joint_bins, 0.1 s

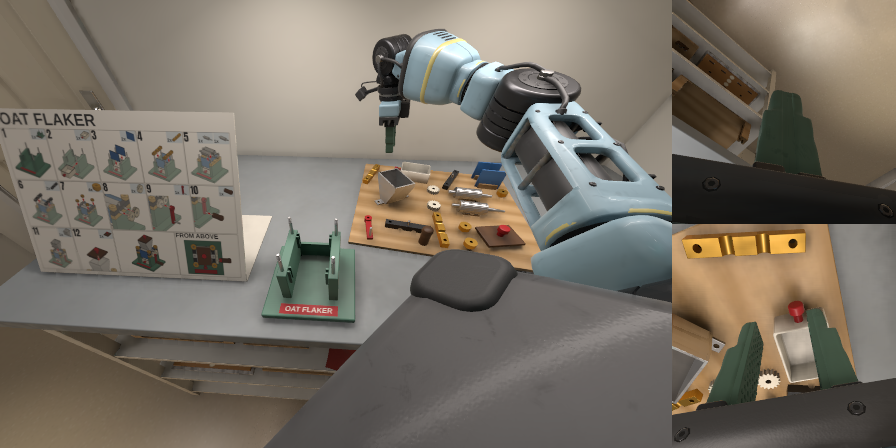R joints 139 56 -105 51 -87 103 -37, 549 -586 103, -12 -7 -99, 51 -86 0, 34. L joints 164 69 -96 113 120 -115 35, 374 362 248, 0 0 -100, 26 97 0, 0. Torso joints 362. Base. Head -42 44. Camera 191 -55 387, 54 -48 -69, -67 -75 0

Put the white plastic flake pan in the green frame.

125 125 125 123 125 130 124 78 128 128 128 128 128 128 128 0 128 128 128 128 128 128
